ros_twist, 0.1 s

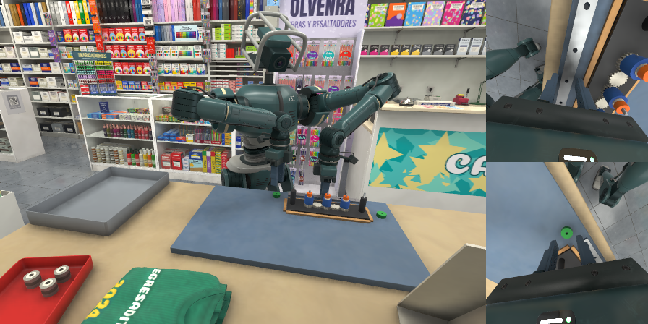R 320 -89 83, 1 0 -100, -58 81 -1, 36. L 390 62 35, -1 0 -100, 85 -52 -1, 34. Base. Camera 1043 -482 454, -88 32 -35, 34 94 1

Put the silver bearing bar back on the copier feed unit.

right_twist: {linear: {x: 0.000, y: 0.000, z: 0.000}, angular: {x: 0.00, y: 0.00, z: 0.00}}
right_gripper: {position: 0.036}
left_twist: {linear: {x: 0.000, y: -0.002, z: -0.005}, angular: {x: 0.00, y: 0.00, z: 0.00}}
left_gripper: {position: 0.034}
cmd_vel: {linear: {x: 0.000, y: 0.000}, angular: {z: 0.00}}
